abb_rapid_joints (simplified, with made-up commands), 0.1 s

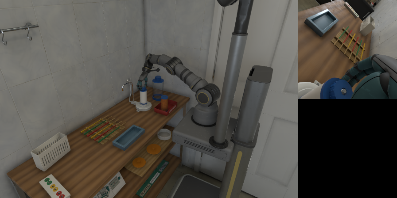R joints 11 61 -33 48 62 94 -118, 560 -127 165, 0 0 -100, 18 98 0, 33, tips 13 18 104, 18 61 105, 4 64 105. Torso joints 570. Base. Camera -167 954 783, 47 -74 -48, -85 -52 -2
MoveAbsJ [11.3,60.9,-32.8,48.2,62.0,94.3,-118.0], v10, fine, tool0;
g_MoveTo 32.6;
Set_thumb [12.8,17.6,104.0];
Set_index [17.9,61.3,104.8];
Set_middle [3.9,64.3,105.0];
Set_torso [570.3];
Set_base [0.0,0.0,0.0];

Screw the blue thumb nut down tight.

MoveAbsJ [11.1,60.9,-32.8,48.4,62.1,94.1,-117.8], v20, fine, tool0;
g_MoveTo 35.3;
Set_thumb [12.9,14.1,104.3];
Set_index [17.9,62.8,105.2];
Set_middle [3.9,60.2,105.0];
Set_base [0.0,-0.1,0.0];
